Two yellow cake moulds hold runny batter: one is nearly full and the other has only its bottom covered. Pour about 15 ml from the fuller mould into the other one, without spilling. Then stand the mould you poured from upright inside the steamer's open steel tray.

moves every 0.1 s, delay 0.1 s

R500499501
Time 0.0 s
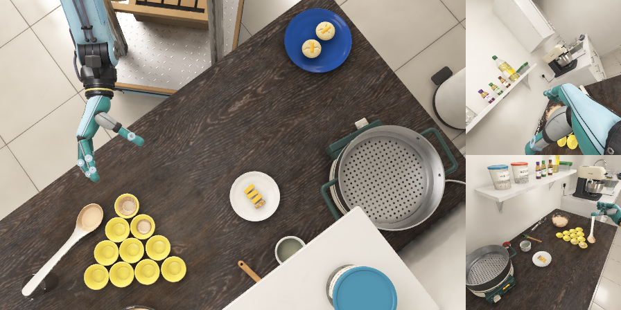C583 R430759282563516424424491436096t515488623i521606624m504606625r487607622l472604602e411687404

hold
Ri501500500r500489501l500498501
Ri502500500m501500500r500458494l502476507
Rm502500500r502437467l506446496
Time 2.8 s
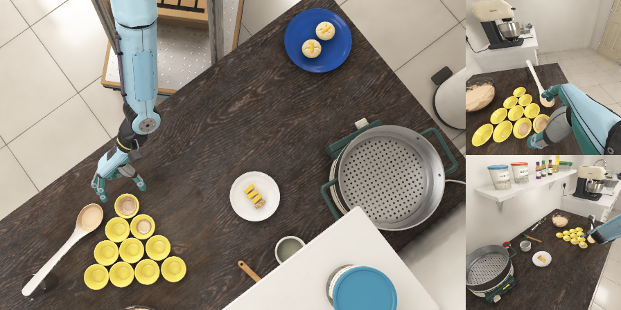C583 R420819267515576437402501478085t515497625i524597626m506597625r490540566l479539560e446710370

R501543495509505502500
R500529496506504502500
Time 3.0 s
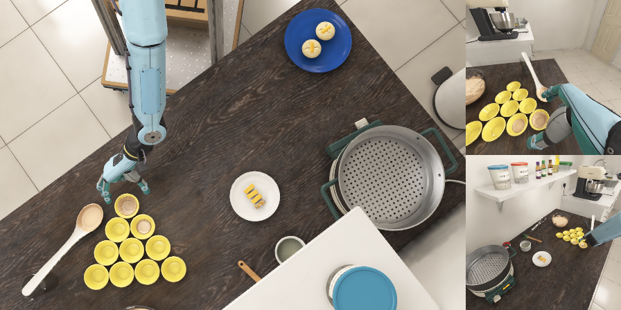C583 R420829266511580442402501483086t515496624i524597626m506597625r490540566l479539560e449716364

R500518497503502501500
R500509498
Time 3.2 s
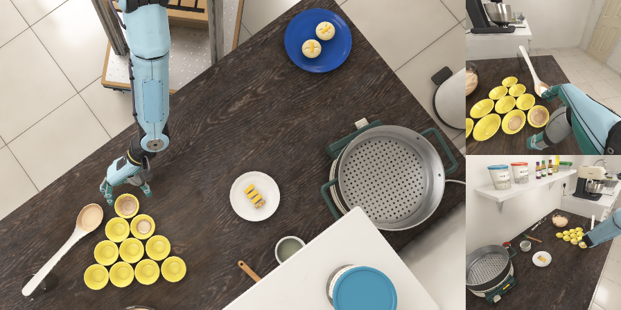C583 R421835265509583445401500485086t515496624i524597626m506597625r490540566l479539560e449719360

hold
hold
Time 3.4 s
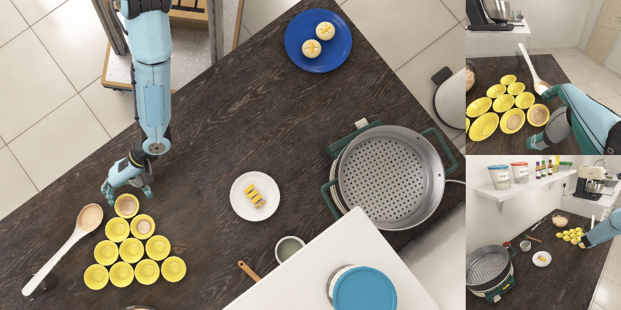C583 R420837265508584446401500486086t515496624i524597626m506597625r490540566l479539560e449721358

hold
hold
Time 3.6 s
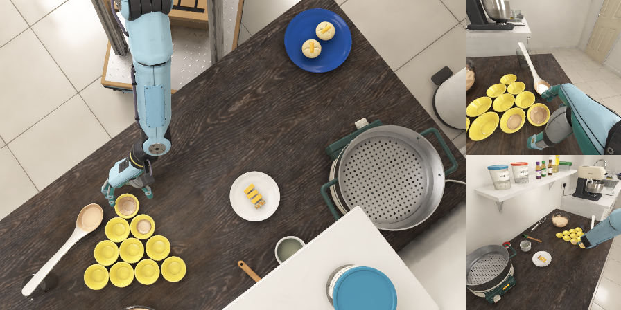C583 R421837265508584446401500486086t515496624i524597626m506597625r490540566l479539560e449721358

hold
hold
R500498502
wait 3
R496503500t500501500i500499500m500499500
R492508498
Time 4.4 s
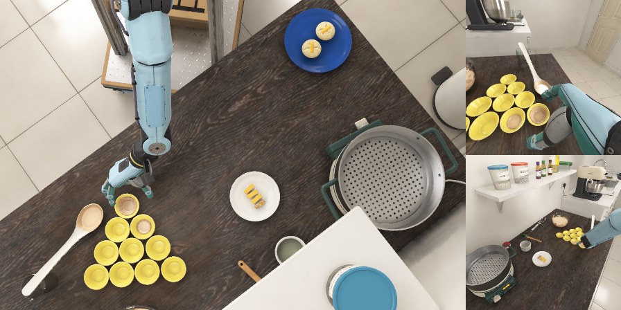C583 R421837265508584446401500486086t515496624i524597626m506597625r490540566l479539560e449721358

R485516496
R482522494e508521485
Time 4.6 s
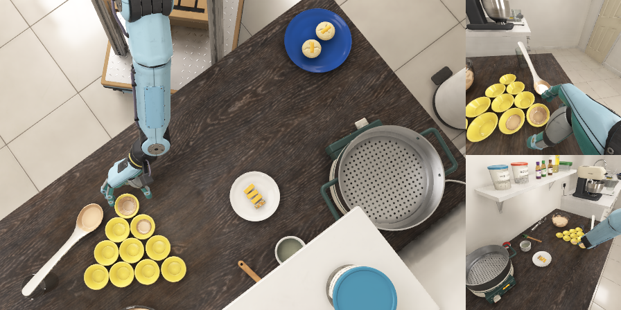C583 R419839264508584446401500486084t515497624i524596626m506597625r490540566l479539560e450722357

R483524493e510524484
R487524492t500501500m500499500e510524484
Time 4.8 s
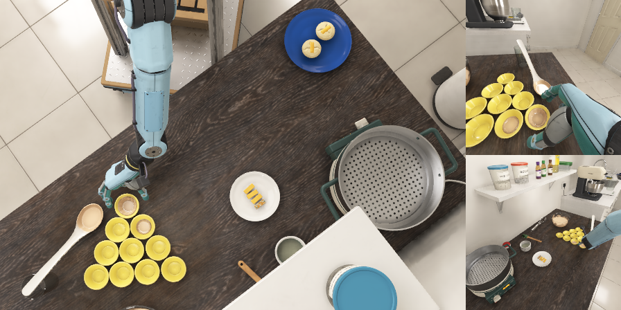C583 R416843263508584446401500486084t515497624i524596626m506596625r490540566l479539560e450725355

R492523492i500499500e508523485
R496522493e507522486
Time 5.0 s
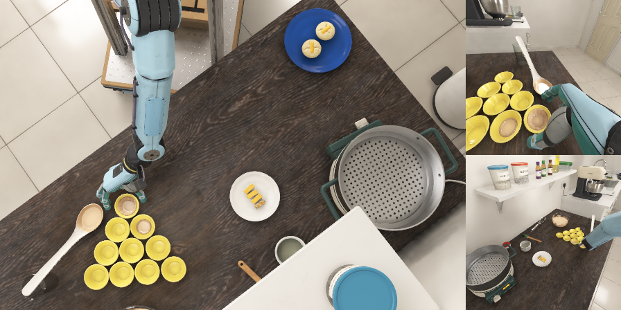C583 R414847262508584446401500486083t515498624i524596626m506596625r490540566l479539560e452729352

R499520494e506520488
R500517495e506517491
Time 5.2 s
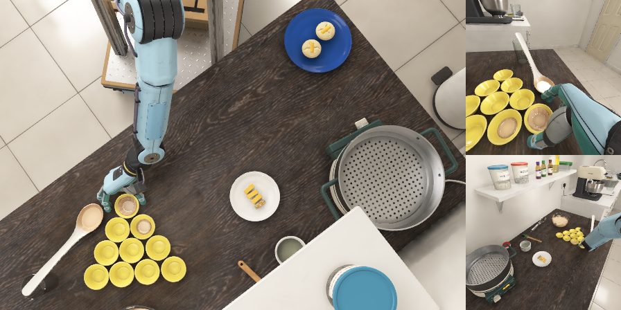C583 R414851260508584446401500486082t515498624i524595626m506596625r490540566l479539560e453732350

R500511496e504512494
hold
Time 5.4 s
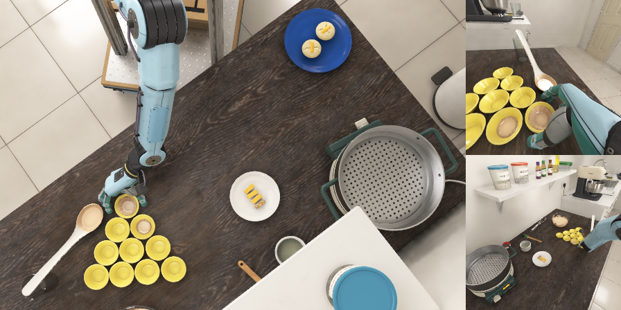C583 R414853259508584446401500486082t515498624i524595626m506596625r490540566l479539560e454735348

R500501500
Rt500502500m500498500
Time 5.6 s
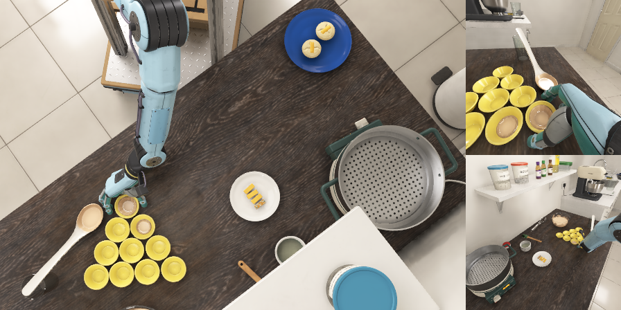C583 R414854259508584446401500486082t515498624i524595626m506596625r490540566l479539560e455737348

Rt500505500i500497500m500495500
Rt500505500m500495500
Rt500505500i500497500m500495500
